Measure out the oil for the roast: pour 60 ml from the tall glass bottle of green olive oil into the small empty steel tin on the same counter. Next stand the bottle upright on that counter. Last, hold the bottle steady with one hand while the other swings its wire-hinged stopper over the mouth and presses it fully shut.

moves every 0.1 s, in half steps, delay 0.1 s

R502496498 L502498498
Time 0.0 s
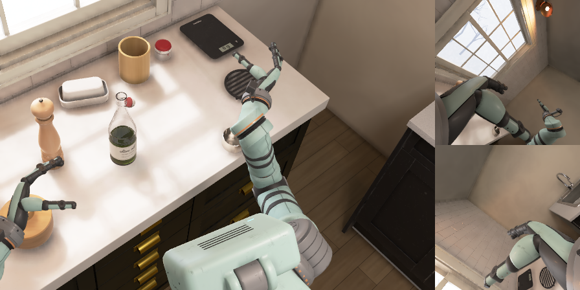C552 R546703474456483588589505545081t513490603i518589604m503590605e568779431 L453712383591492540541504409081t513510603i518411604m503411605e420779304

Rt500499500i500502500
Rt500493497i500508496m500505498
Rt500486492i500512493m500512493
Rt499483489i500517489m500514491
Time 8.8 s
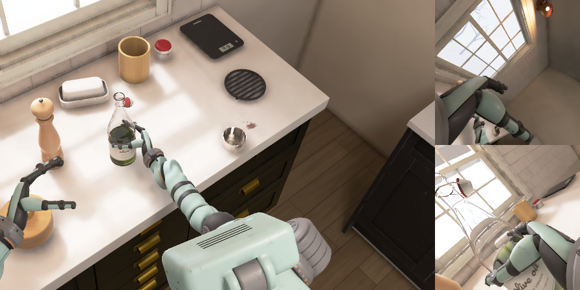C552 R464817497402500519519500598079t512492603i517587605m503579605e538793407 L453712383591492540541504409081t513510603i518411604m503411605e420779303

Rt501518502i500484503m500486499
hold
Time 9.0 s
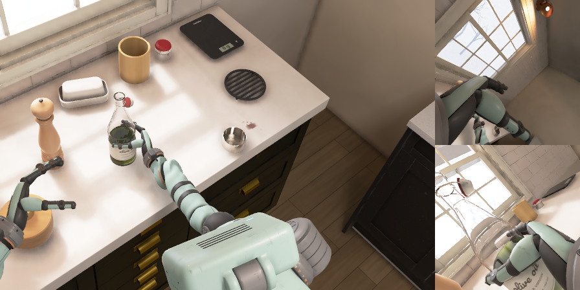C552 R464817497402500519519500598078t512492603i517585605m503580605e538793407 L453712383591492540541504409081t513510603i518411604m503411605e420779303

Rt501520502i500482503m501484499
Rt501521502i500480504
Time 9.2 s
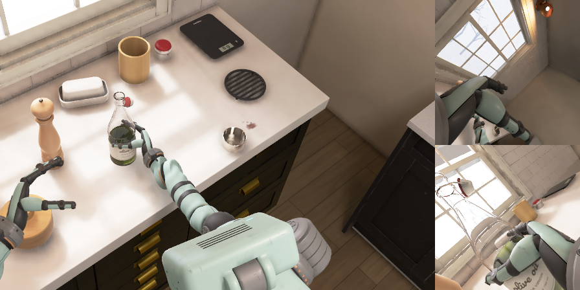C552 R464817497402500519519500598078t512492603i517587605m503580605e538793407 L453712383591492540541504409081t513510603i518411604m503411605e420779303

hold
R504478498498500500500
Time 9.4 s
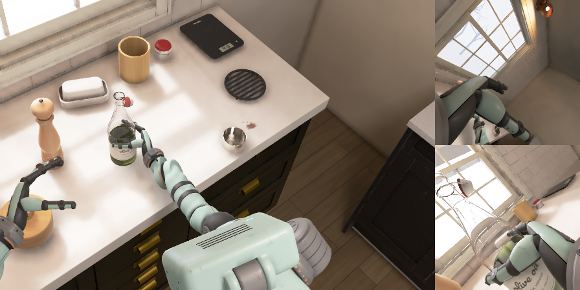C552 R464817497402500519519500598079t512492603i517587605m503580606e538793407 L453712383591492540541504409081t513510603i518411604m503411605e420779303

R506458498
R520454495492506504500
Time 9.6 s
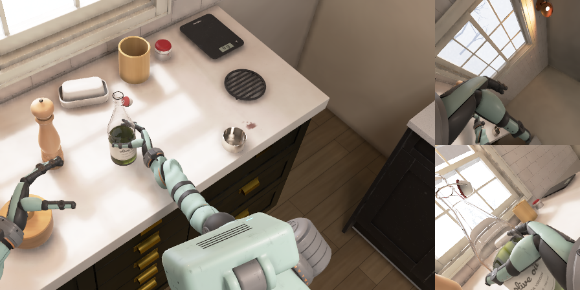C552 R464816497402500519519501598080t512492603i518589604m503580606e539794406 L453712383591492540541504409081t513510603i518411604m503411605e420779303

R538458490484512509500
R551472485481514513500
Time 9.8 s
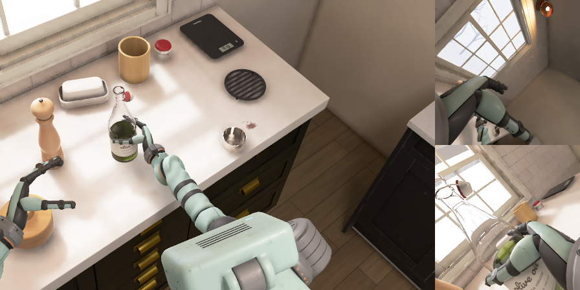C552 R466811497402500521521504598081t512491603i518589604m503580606e543797405 L453712383591492540541504409081t513510603i518411604m503411605e420779303

R559490481477516515500e567526488
R563496483475518515500e555524481
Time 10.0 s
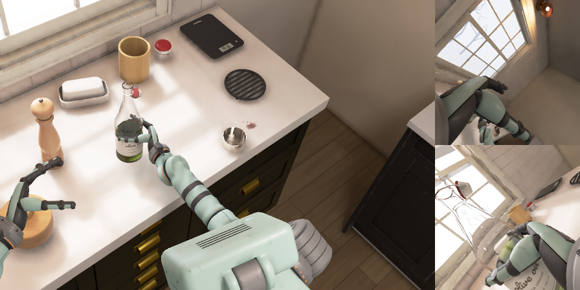C552 R471809496404497526526512596081t511491603i518589604m503580606e553801405 L453712382591492540541504409081t513510603i518411604m503411605e420779303

R561498483475518515500t503522502i498477504e553518483
R561496485477518515500e547514484
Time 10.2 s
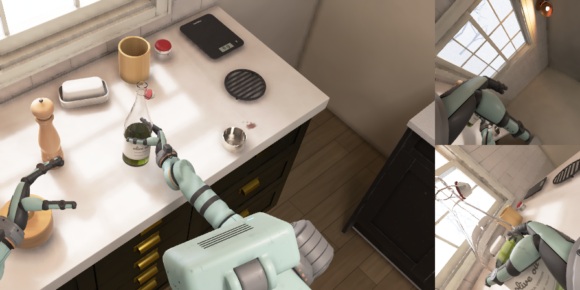C552 R478809494406495534531523592081t511491603i518589604m503580606e560804402 L454712383591493540541504409081t513510603i518411604m503411605e420779303

R561496485475518513500e543512480
R563496485475518513500e539512480
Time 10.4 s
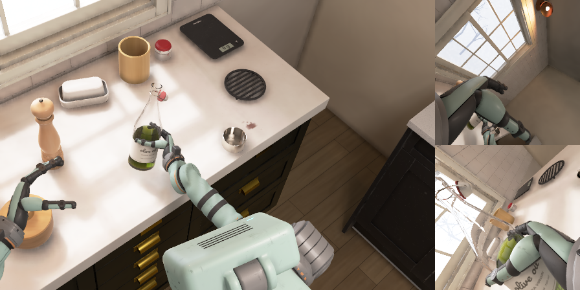C552 R485809493409493541536534587080t511492603i517588605m503580606e566806400 L453712383591492540541504409081t513510603i518411604m503411605e420779303

R563496487475518515500e535512480
R563496487475520515500e531510480
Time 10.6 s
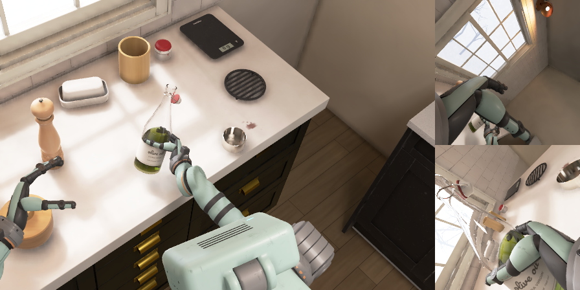C552 R492809491412493548540544580080t512492603i517588605m503581606e571807398 L453712383591492540541504409081t513510603i518411604m503411605e420779303

R563496487475520513500t503520502i499478504m501482499e527506481
R563494489475518513500
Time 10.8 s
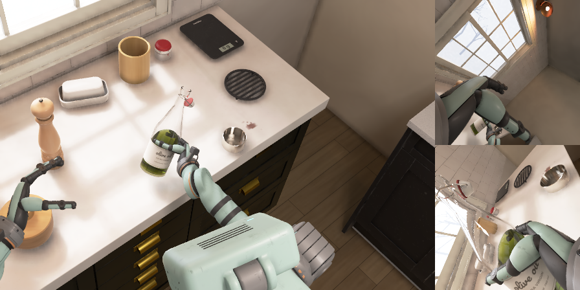C552 R499810490417493555543554572079t512492603i517588605m503581606e575808395 L453712383591492540541504409081t513510603i518411604m503411605e420780304

R563494489475518515500
R563494489475520515500
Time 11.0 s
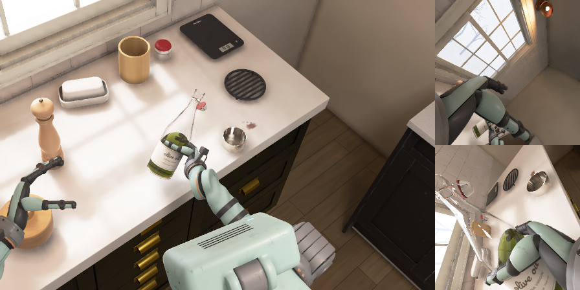C552 R506810488421494561544563564080t512492603i517589604m503581606e578809393 L453712383591492540541504409081t513510603i518411604m503411605e420779303

R561494489477520513500
R548500495477520515500
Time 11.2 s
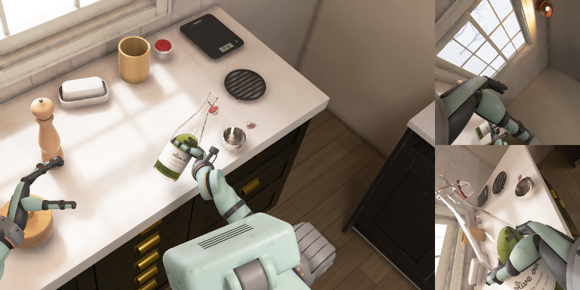C552 R513810487426496567545572553080t512492603i517589604m503581606e581809391 L453712383591492540541504409081t513510603i518411604m503411605e420779303

R530506502477520519500
R511510511481518521500
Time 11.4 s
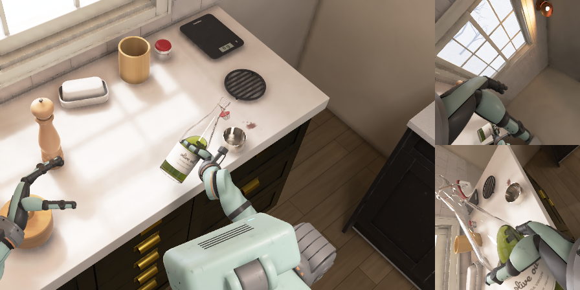C552 R519811486431499572544579543080t512492603i517589604m503580606e583809389 L454712383591493540541504409081t513510603i518411604m503411605e420779303

R493516518483518523500
R485520519481518525500t502519501i499475504
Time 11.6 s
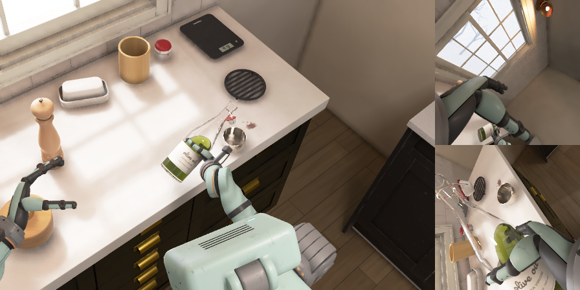C552 R520813488436499577540585535080t513492603i517589604m503580606e580810389 L454712383591493540541504409081t513510603i518411604m503411605e420779303

R483520517481518525500
R483518517483518525500e469494520
